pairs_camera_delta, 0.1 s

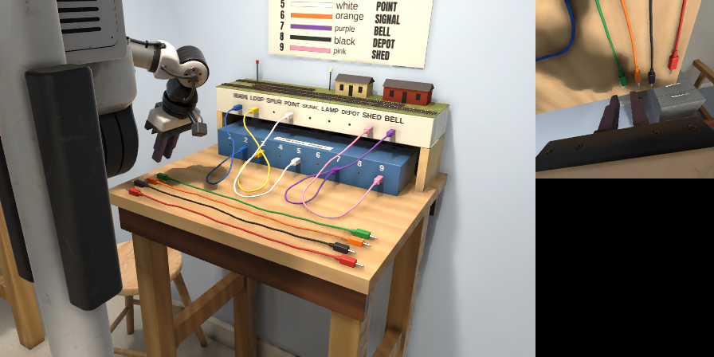R -236 -55 1029, -37 74 56, -55 31 -78, 20. Base. Camera 407, 1 -92 -38

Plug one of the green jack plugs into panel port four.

position x=+0 y=+7 z=+3 rotation rx=+0.0 ry=-0.5 rz=-0.2
